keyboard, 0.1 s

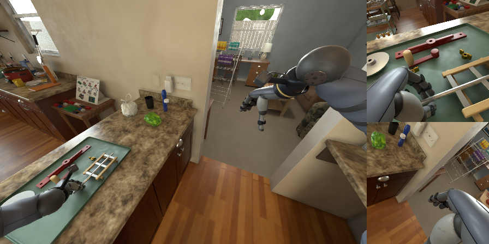R 246 256 362, 0 100 0, -12 0 99, 96, tips 15 -12 123, 21 106 124, 4 106 125, -13 107 122, -28 104 102. L -492 603 278, 13 90 41, 95 0 -31, 10, tips 16 -37 123, 23 -62 125, 6 -61 123, -10 -40 64, -21 -39 58. Base. Camera 1513, 0 61 79, 100 0 0

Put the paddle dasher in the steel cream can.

L> z13 middle 0 -1 2
